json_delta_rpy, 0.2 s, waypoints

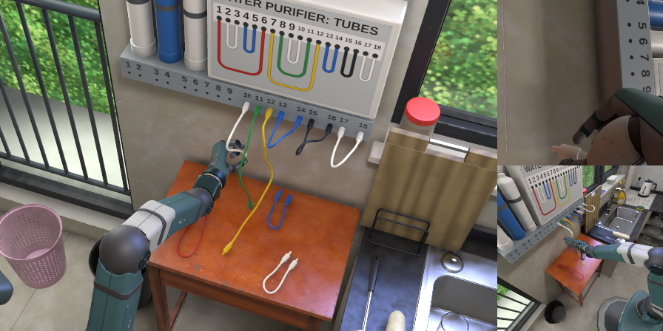R 724 -34 299, 76 -44 -48, 65 53 54, 13, tips 15 28 124, 15 66 126, 6 44 71. Base. Camera -333 -455 1649, 59 22 -78, 40 -91 4

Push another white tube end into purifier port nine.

{"arm": {"position": {"x": 0.7, "y": -2.1, "z": 1.6}, "rotation": {"roll": 0.0, "pitch": 0.0, "yaw": 0.1}, "grip": 0.02, "thumb": {"thumb_x": 0.0, "thumb_y": 6.0, "thumb_z": 0.0}, "index": {"index_x": 1.0, "index_y": -10.0, "index_z": 0.2}, "middle": {"middle_x": 0.0, "middle_y": -0.7, "middle_z": 3.6}}}
